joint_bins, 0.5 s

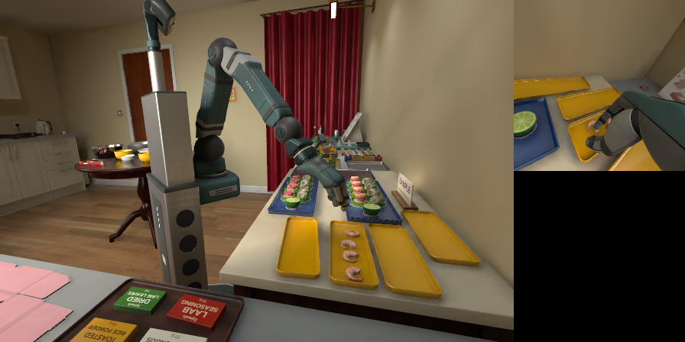R joints 79 15 123 0 34, 192 -514 71, 36 -9 -93, -26 -97 -1, 7, tips 15 31 125, 15 62 125, 6 44 74. Torso joints 519. Base. Camera -321 -916 314, 53 82 -23, 83 -55 -4

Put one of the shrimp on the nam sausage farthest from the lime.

156 163 100 105 167 19 128 128 128 128 128 128 128 128 128 128 128 128 128
